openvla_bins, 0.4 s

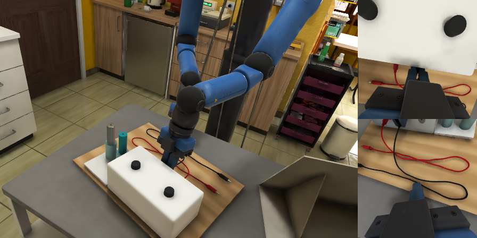R -11 71 921, -25 96 -10, -96 -24 12, 0. L -36 148 738, -30 88 36, -75 -45 48, 10. Base. Camera 595, 15 -82 -55

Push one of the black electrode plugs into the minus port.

128 128 128 128 128 128 1 128 128 128 128 128 128 81 128 128 128
